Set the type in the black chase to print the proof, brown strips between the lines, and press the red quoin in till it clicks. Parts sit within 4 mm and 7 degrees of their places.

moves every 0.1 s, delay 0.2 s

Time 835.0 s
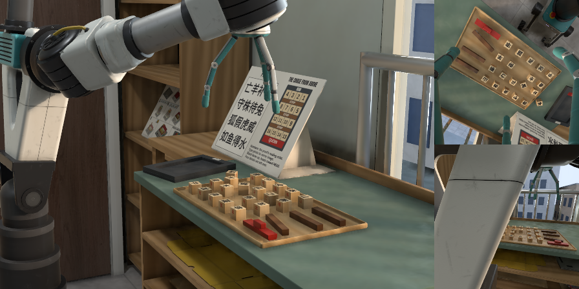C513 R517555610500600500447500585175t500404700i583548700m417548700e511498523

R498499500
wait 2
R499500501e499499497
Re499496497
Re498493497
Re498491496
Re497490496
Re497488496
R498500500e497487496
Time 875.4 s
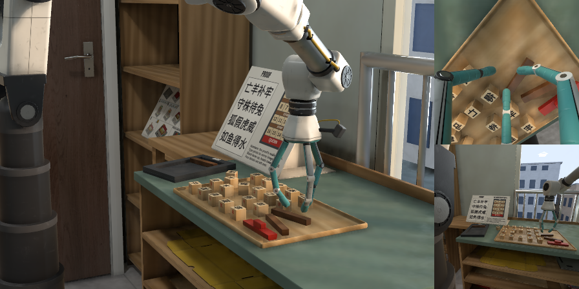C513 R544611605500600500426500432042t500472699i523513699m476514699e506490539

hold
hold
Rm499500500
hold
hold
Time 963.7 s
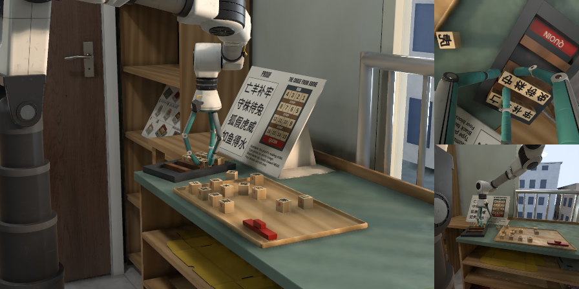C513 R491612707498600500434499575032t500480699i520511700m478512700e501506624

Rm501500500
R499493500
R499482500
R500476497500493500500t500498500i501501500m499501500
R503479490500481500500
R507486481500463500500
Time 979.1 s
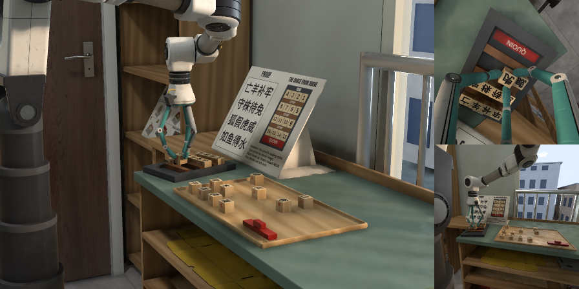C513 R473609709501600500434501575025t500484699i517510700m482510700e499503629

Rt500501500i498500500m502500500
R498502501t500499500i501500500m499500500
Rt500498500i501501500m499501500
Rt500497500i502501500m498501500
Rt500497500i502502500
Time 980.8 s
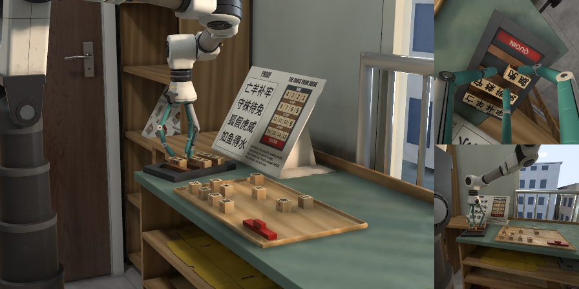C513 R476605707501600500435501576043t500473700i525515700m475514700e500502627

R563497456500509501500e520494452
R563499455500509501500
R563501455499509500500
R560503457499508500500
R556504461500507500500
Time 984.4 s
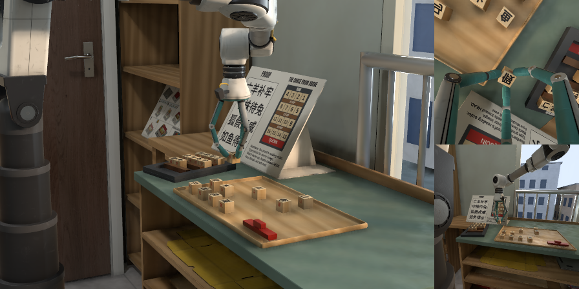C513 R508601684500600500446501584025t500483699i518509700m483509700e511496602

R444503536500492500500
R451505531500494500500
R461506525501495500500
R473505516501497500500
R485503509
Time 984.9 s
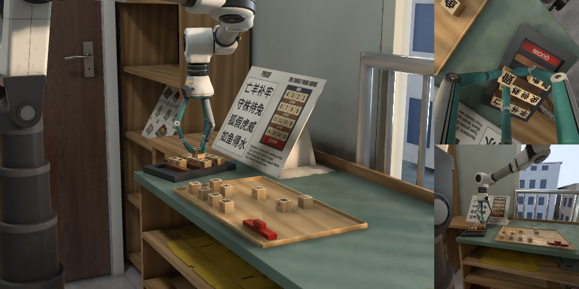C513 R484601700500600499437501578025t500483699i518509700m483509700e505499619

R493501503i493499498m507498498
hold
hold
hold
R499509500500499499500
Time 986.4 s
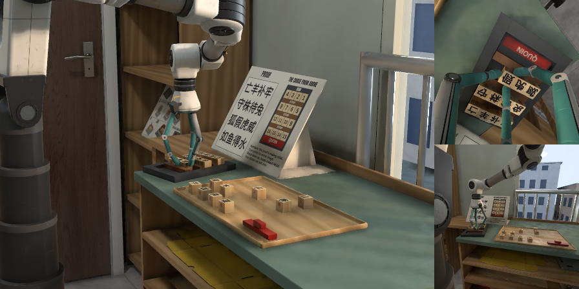C513 R477612704501600501434500575027t500483699i519510700m482510700e501505625

Rt500496500i504502500m497503500
Ri504503500m497502500
Ri504502500
hold
hold
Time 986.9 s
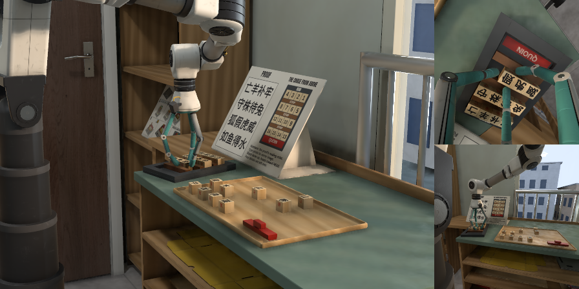C513 R477612704501600501434500575036t500478699i522512700m478512700e501505625

R499488500
R500478498t500496500i503502500m498501500
R503475487t500495500i501501500
R507481471500501500500i499500500e516483474
R513488451499503500500m500501499
R519491436499504500500
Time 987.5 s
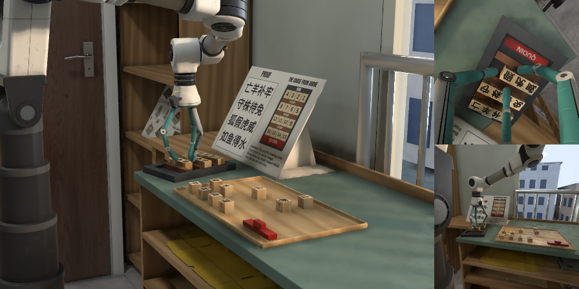C513 R477607703501600501434500575042t500474699i526514700m477513700e502502623

R521494426499504500500
R523495423500504500500
R522497422499504501500
R522498422499504501500e510488422
R522499422499504501500
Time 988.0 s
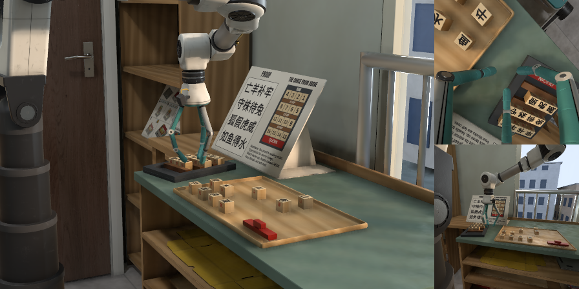C513 R485604678501600501438500578042t500473699i524513700m477514699e512496600

R522499423499504500500
R521501422499504500500
R521502423499504500500e487494422
R521503426499503500500e483492426
R519504432499503500500
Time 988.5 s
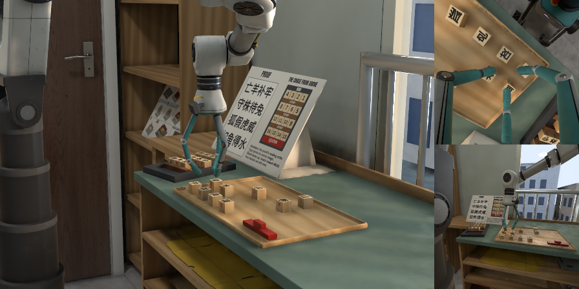C513 R495604645501600501442500582042t500473699i524513700m477514699e513492567

R515505443499503501500
R511506457
R506504474
hold
R500500497
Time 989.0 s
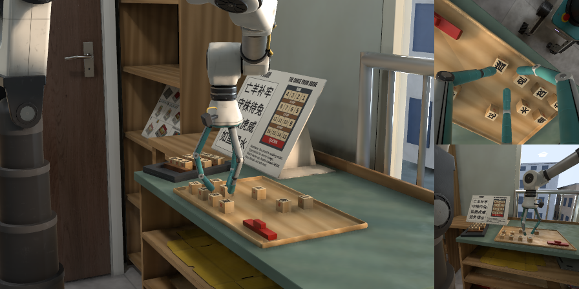C513 R503606618500600501446499584042t500473699i524513700m477514699e506490540

hold
hold
R499507500
R499515500t500503500i497499500m502499500
R499518500t500505500i495498500m504497500
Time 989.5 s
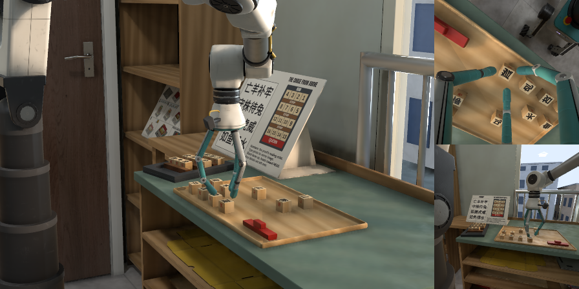C513 R504607615500600500446500584042t500473699i524513700m477514699e505491538

R499515500500501499500t500505500i495498500
Rt500505500i496497500m504498500
R498503500t500505500i496497500m504498500
Rt500505500i496497500m504498500
Rt500505500i499500500m499500500
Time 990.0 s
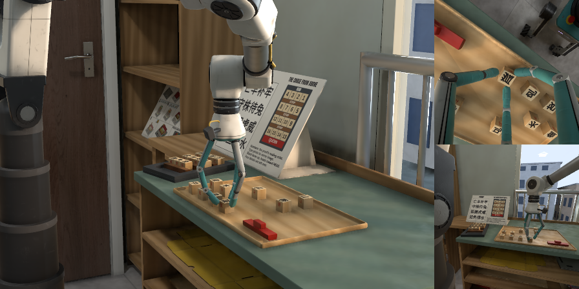C513 R504613615500600500447500585031t500478699i519511700m481511699e505493539

Rt500505500m499501500
Rt500503499i494497498m506497498
Rm506497498
Rt500501499i493496498m507496498
R499495501t500503499i494498499m505498499
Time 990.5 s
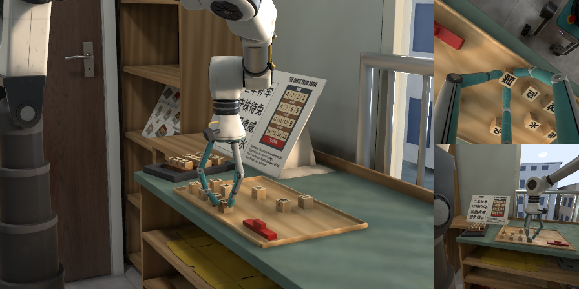C513 R504613615500600500447500585025t500485699i518510700m481511700e505493540

R499489501
R499480501
R498472500m506498499e496487490
R496471507500499500500
R494476520t500502500
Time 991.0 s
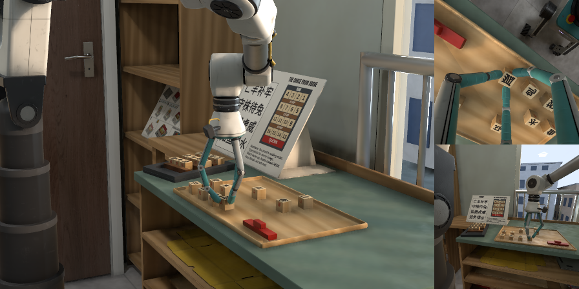C513 R505610615501600500447500585024t500485699i517509700m481510699e505492539

R489485537499498500500
R485490555499497500500
R481493566499496500500e521503564
R479494572500496500500e518504571
R479495573500496499500e514504572
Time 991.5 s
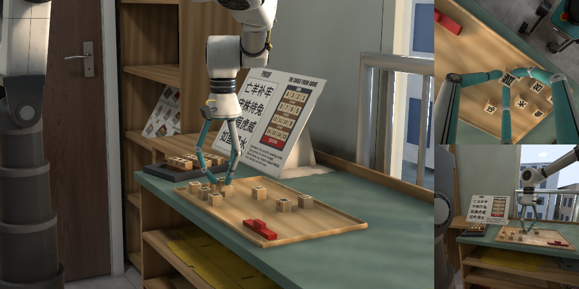C513 R502602625501600500445501584024t500485699i517509700m481510700e509489546

R479496573501496499500e508507571
R479498574501496499500e504507570
R478499573501496500500e499508570
R478500573501496500500
R479501573501496500500
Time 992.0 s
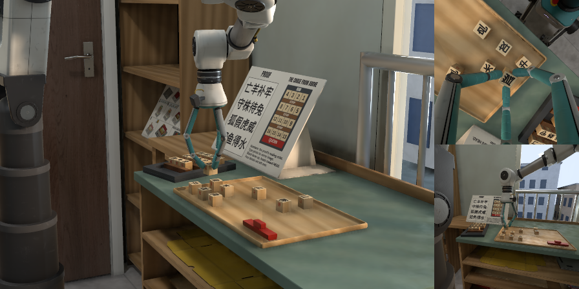C513 R494600655501600499441501580024t500485699i517509700m481510700e514491578

R480502571501496499500
R480503568501496499500
R482504559501496499500
R485505547
R490505532501498500500
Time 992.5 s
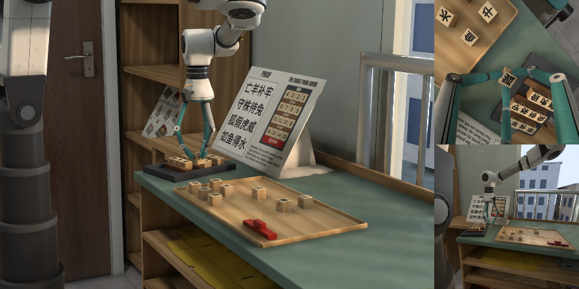C513 R486601685501600499436501577024t500485699i517509700m481510700e510496607

hold
R498500507
hold
hold
hold
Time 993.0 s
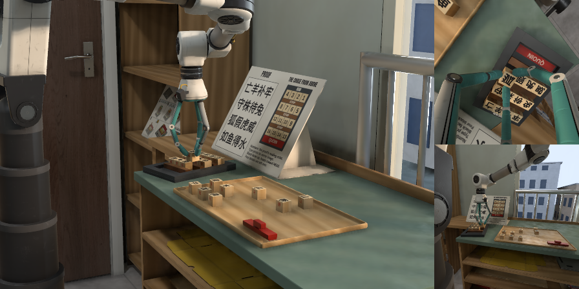C513 R482603698501600500434501575024t500485699i517509700m481510700e505499618

R499506500
R498513500501500501500m505497498
R497516501
R496514503
R497510503
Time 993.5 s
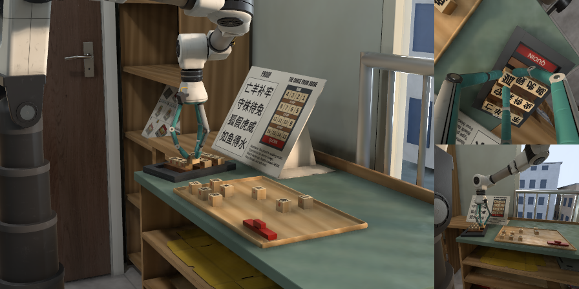C513 R482606698501600501434500575024t500485699i517509700m481509699e505500618

R497509502500500500500
R499509500e498504503
R499508500t500501499i495498498m504500499
R499506500t500501500i498499500m501500500
Rt500499500i501500500m499500500
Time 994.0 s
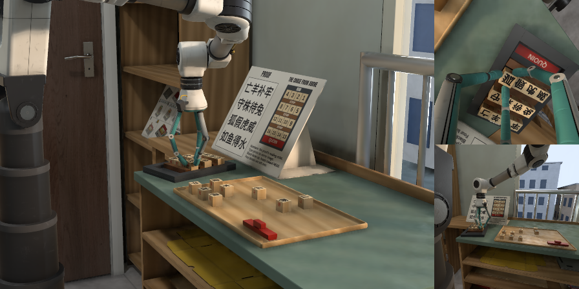C513 R482611699500600501434499575023t500485699i517509700m482508699e504504619

Rt500498500i501501500m499501500
R499500500t500498500i502501500m498501500
Rt500497500i502502500m498502500
Rt500494500i504503500m496503500
Rt500494500m498503500
Rt500495500i503503500m500501500
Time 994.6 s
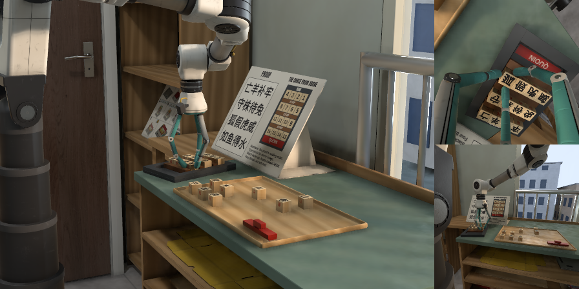C513 R482612699500600501434499575028t500483699i518509700m479510699e504504620

Rm503500500
hold
R499493501
R498482501
R501475495500501500500t500497500i503502499m497502500
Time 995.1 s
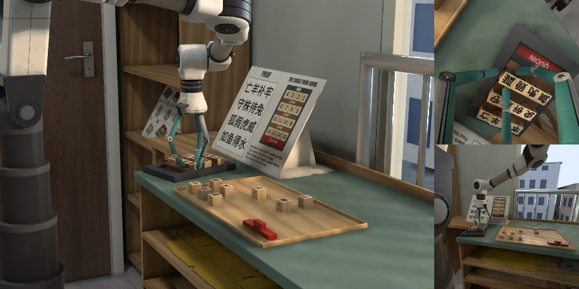C513 R482612699500600501434499575036t500476699i522512700m479512699e504504619

R506477483500502500500i502501500
R514484467499503500500
R520490452499504500500
R525493442499505500500
R527495437499506500500
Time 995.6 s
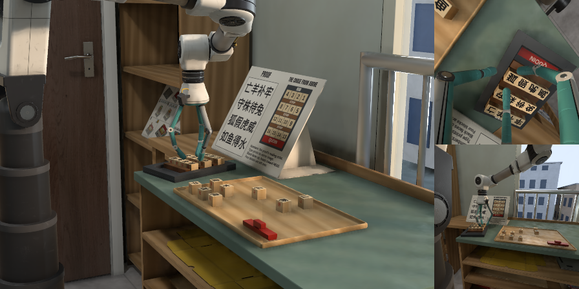C513 R484605695500600501435499576041t500473699i524514700m477513699e507499614

R527497436499507500500e513490437
R527500435499507500500e509491437
R526502437499506500500e505493440
R525504440499506500500e502495441
R522505448499505500500
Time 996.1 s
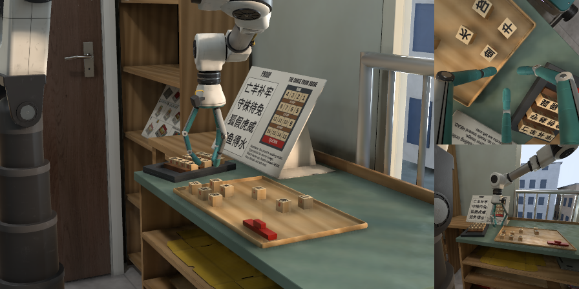C513 R495603669500600501442500581042t500473699i524514700m476513699e514495589

R517507458499504500500
R511506472
R505504485
hold
hold
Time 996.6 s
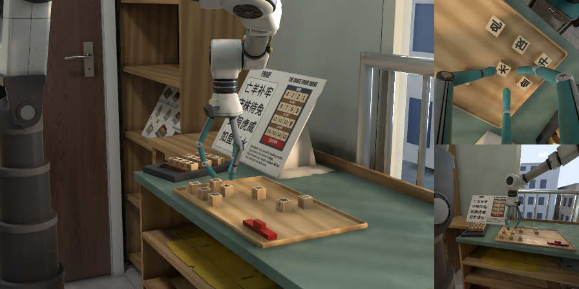C513 R504606648500600500448500585042t500473699i524514700m476513699e514494569

hold
R499507501500501500500
R499515501t500502500i497498500m502499500
R498518500t500504500i495497500m504498500
R498515500t500504500
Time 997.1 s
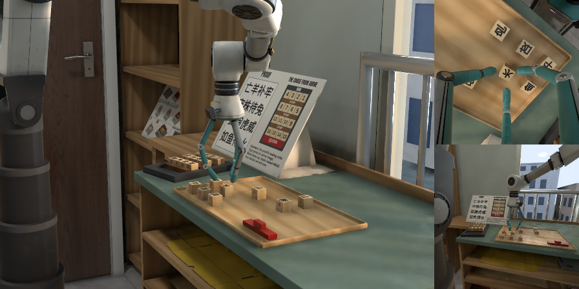C513 R505607647500600500448500585042t500473699i524514700m476513699e513494568

Rt500504500i495497500m504498500
R499503500t500504500i495497500m504498500
Rt500504500m504498500
Rt500504500i500500499m499500500
Rt500504500i500501499m499501500
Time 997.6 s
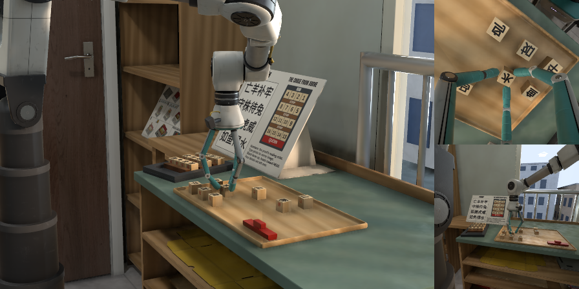C513 R505613647500600500448500586030t500479699i518510700m481511699e513498569

Rt500504500
Rt500502499i494497498m506497498
Ri494496499
R498495501i494496499m507496498
R498489501t500502499i495498499m505498499
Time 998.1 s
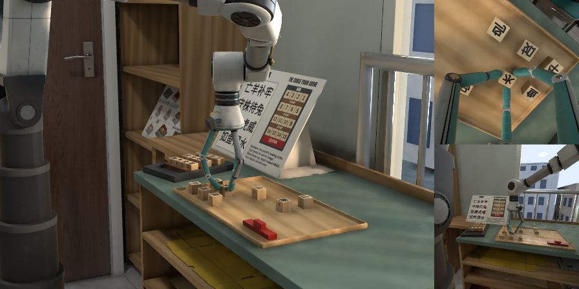C513 R505613647500600500448500586026t500484699i518510699m480511700e513498569

R499480501t500502500
R499472500
R495470506e502483499
R486476517500499500500e502489513
R475484532500498500500e503494530
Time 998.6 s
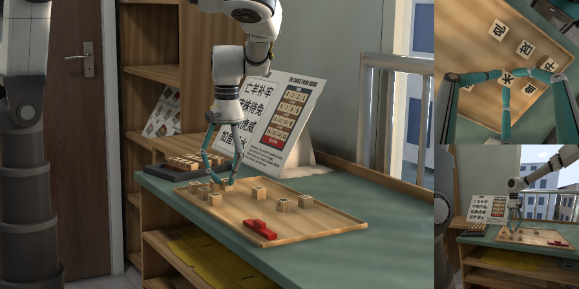C513 R505608647500600500448500586025t500484699i517508699m481510699e513495568

R465489546499496500500
R457493555499495499500
R453494560500495499500
R452496560500495500500
R452497560500495500500e488507566
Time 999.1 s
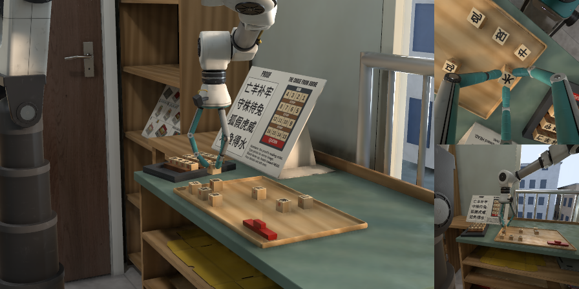C513 R495601660500600499445501584025t500484699i517508699m481510699e514493582

R452499560501494500500e484507566
R452500560501494499500
R454502559501495499500
R456503556501495500500
R461504549501496500500
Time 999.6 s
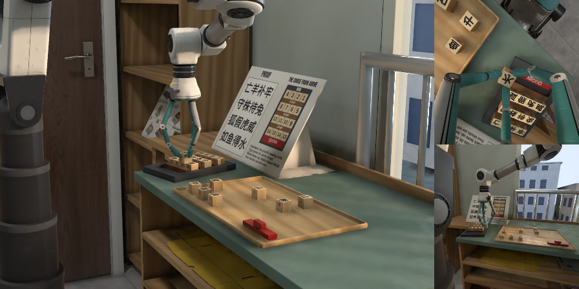C513 R476601685501600499439501579025t500484699i517508699m481510699e509496610

R468506539501496500500
R478505526
R488503514
hold
hold
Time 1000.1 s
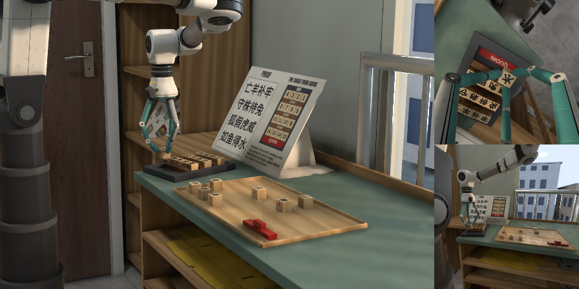C513 R461603704501600499434501575025t500484699i517508699m481510699e499500630

hold
R499509500499500501500
R499519501
R499524501i494499498m504498499
R498520501499500501500
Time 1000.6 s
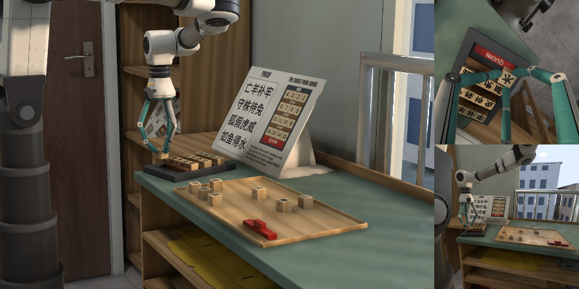C513 R460604706501600500434500575025t500484699i517508699m481510699e498501631

R497513501
R497508502i496499499m504499499
Rt500501500i499500500m501500500
R498502501t500499500i501500500m500501500
Rt500498500i501501500m499501500
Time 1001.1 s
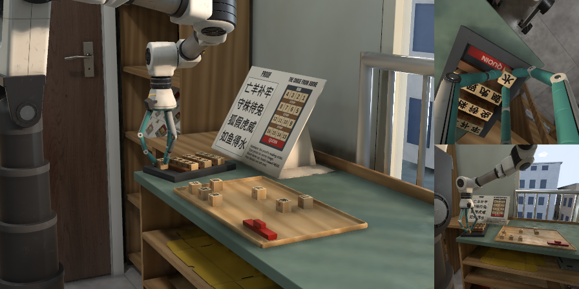C513 R460611706499600498434501575025t500484699i516509699m481509699e496506632

R499500500t500497500i502501500m498501500
Rt500497500i502501500m498501500
Rt500497500i502501500m498502500
Rt500496500
Ri501501500
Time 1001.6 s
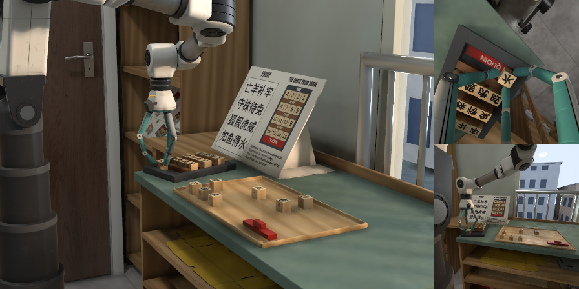C513 R459612706499600498434501575031t500480699i519510699m479511699e496507633

hold
hold
R499488500
R500478498t500497500i503502500m497502500
R508475490500501500500t500496500m498502500
R518482478i503502500m499501500
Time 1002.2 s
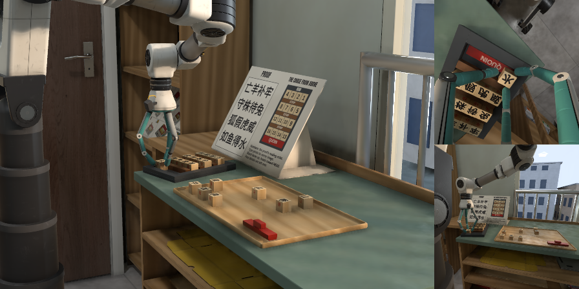C513 R459612706499600498434501575035t500477699i520511699m478512699e496506632

R532489462500502500500e525485461
R542493450500503500500
R549494442500503499500
R551495439500503500500
R551496439500503500500
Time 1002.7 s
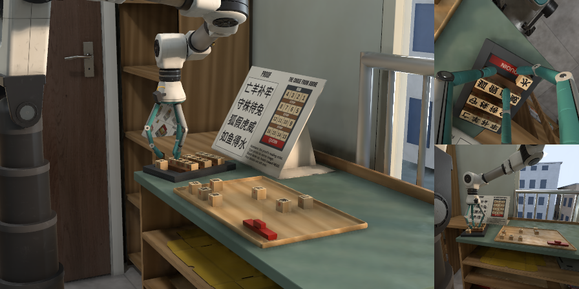C513 R469605696499600499436500577042t500473699i524513699m476513699e504500621

R551497440
R551498440499503500500e512491433
R551499439499503499500e508490433
R551499439499503499500e504490433
R551499439500503499500e500492434
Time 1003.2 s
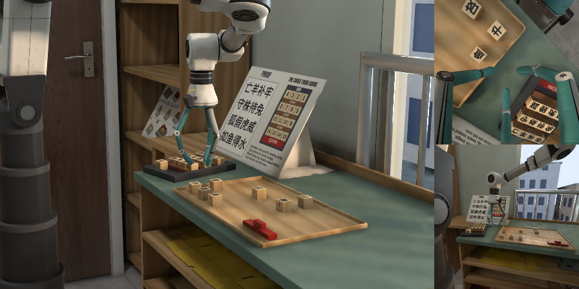C513 R491603671499600500439500579042t500473699i524513699m476513699e513496592

R551500439
R551501439500503500500
R551501440
R551502440500503500500
R548502443e488498456
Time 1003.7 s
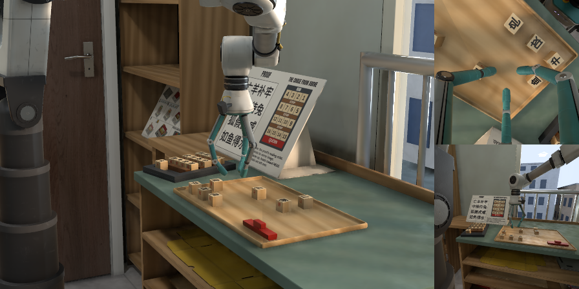C513 R513604645500600500442500582042t500473699i524513699m476513699e513493565

R545503446499503499500
R537504456
R527505466500502499500
R516503480
R507501490
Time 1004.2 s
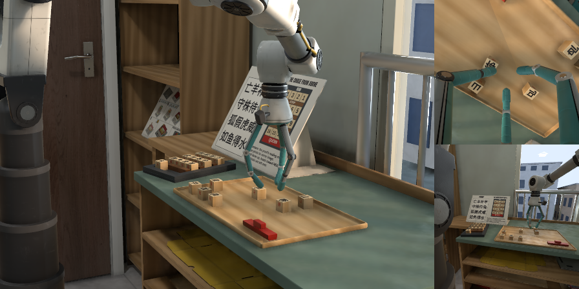C513 R533605622500600500445500584042t500473699i524513699m476513699e508492546

hold
hold
hold
R499507501
R499515501t500502500i498499500m503499500
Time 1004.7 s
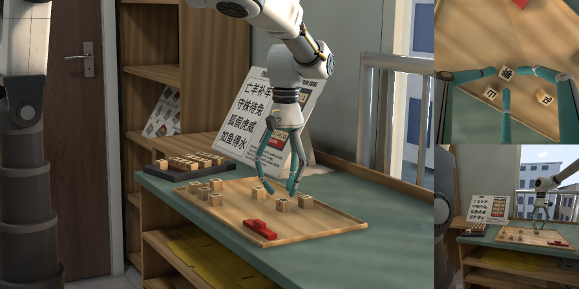C513 R537607617500600500446500584042t500473699i524513699m476513699e507492543

R499518500t500504500i496498500m505498500
R499515500t500504500
Rt500504500i496498500m504498500
Rt500504500i496498500m504497500
Rt500504500i496498500m504497500
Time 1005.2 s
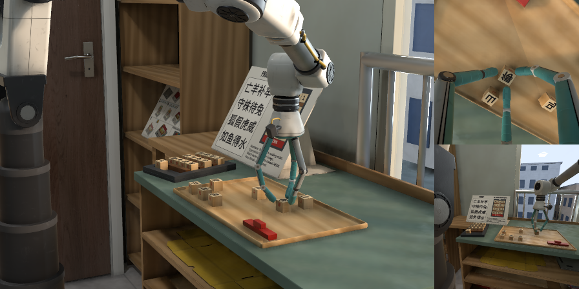C513 R537612616500600500446500584034t500476699i521512699m480512699e507495545

Rt500504500i500501500m501500500
Rt500504500i500501500m500501500
Rt500504500
Rt500504500
Rt500504500
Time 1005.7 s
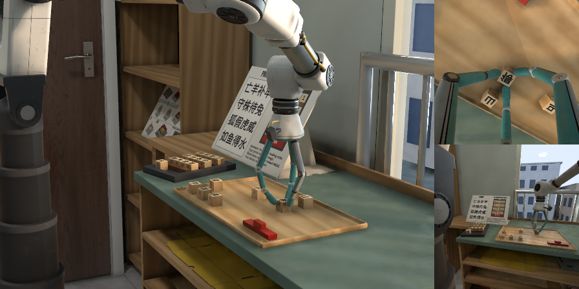C513 R537613617500600500446500584028t500482699i519511700m482510700e508495545

Rt500505500
Rt500505500
Rt500505500
Rt500505500
Rt500505500
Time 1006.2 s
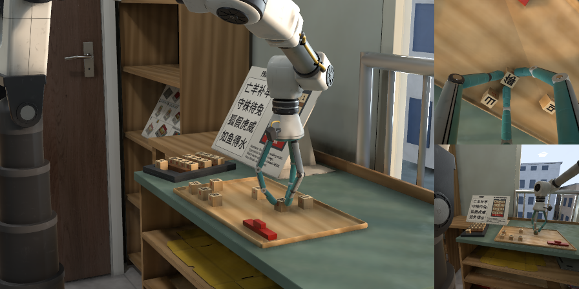C513 R537613617500600500446500584024t500489699i519511700m481511700e508495545

Rt500505500
Rt500501499i498499499m503498499
Rt500502498i495497498m506497498
Rt500501499
R498492501t500503500i495497499m506497499
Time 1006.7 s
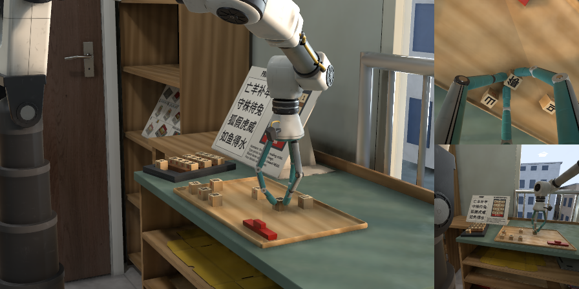C513 R537613617500600500446500584019t500495699i519511700m482511700e508495545

R498485501
R499475501
R497470502t500502499
R489473512i494498499
R478481523499499500500e505491511
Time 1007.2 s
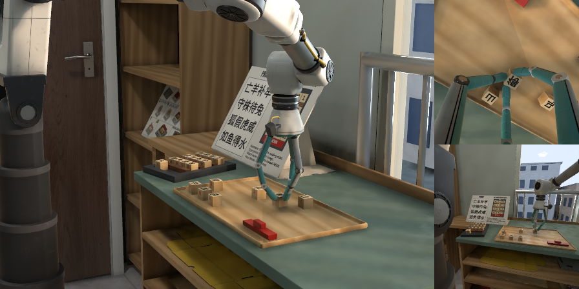C513 R537609617500600500446500584017t500495699i518510699m483509700e507494544

R465488540499498500500
R454491553500497500500
R447493561500497500500
R444494563500497500500e513502550
R444496563500497500500e511503553
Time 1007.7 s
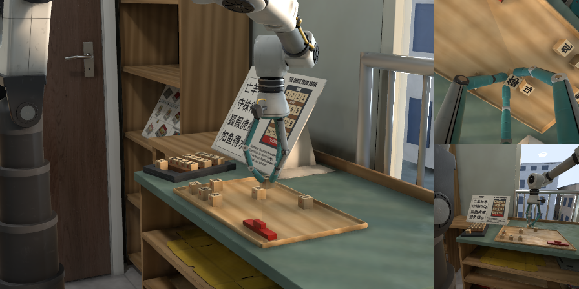C513 R528602627501600500445501583017t500495699i518510700m483509700e510490550

R444497563501496500500e509503557
R444498563501496500500e505506561
R444499562501496500500e502506563
R444499563501497500500
R444500563501497500500
